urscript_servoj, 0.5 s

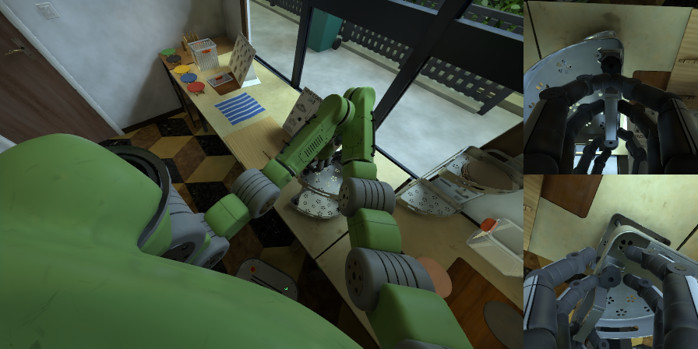R joints -17 45 26 36 129 136 -124, 648 -20 317, 0 0 -100, 1 -100 0, 30, tips 18 -23 146, 18 23 146, -18 22 147, -18 -23 147. L joints -20 7 77 29 121 147 23, 540 29 337, 0 0 -100, 47 88 0, 0, tips 18 6 142, 18 -6 142, -18 -12 147, -18 14 146. Torso joints 830. Base. Camera 97 31 902, 47 24 -85, 45 -89 0
servoj([-0.3041, 0.7859, 0.4520, 0.6292, 2.2504, 2.3752, -2.1659]) # right
rq_move(195) # right
set_thumb([0.018, -0.023, 0.146]) # right
set_index([0.018, 0.023, 0.146]) # right
set_middle([-0.018, 0.022, 0.147]) # right
set_ring([-0.018, -0.023, 0.147]) # right
servoj([-0.3534, 0.1151, 1.3496, 0.4976, 2.1121, 2.5600, 0.3988]) # left
rq_move(255) # left
set_thumb([0.018, 0.006, 0.142]) # left
set_index([0.018, -0.006, 0.142]) # left
set_middle([-0.018, -0.012, 0.147]) # left
set_ring([-0.018, 0.014, 0.146]) # left
set_torso([0.830])
set_base([0.000, 0.000, 0.0000])

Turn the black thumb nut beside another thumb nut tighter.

servoj([-0.3136, 0.8114, 0.4674, 0.5549, 2.2864, 2.3215, -2.4757]) # right
rq_move(198) # right
set_thumb([0.018, -0.021, 0.146]) # right
set_index([0.018, 0.021, 0.146]) # right
set_middle([-0.018, 0.021, 0.147]) # right
set_ring([-0.018, -0.021, 0.147]) # right
servoj([-0.3535, 0.1160, 1.3490, 0.4975, 2.1126, 2.5598, 0.3989]) # left
set_thumb([0.018, -0.012, 0.131]) # left
set_index([0.018, 0.018, 0.125]) # left
set_middle([-0.018, 0.024, 0.123]) # left
set_ring([-0.018, -0.022, 0.124]) # left
set_base([0.000, 0.000, 0.0001])
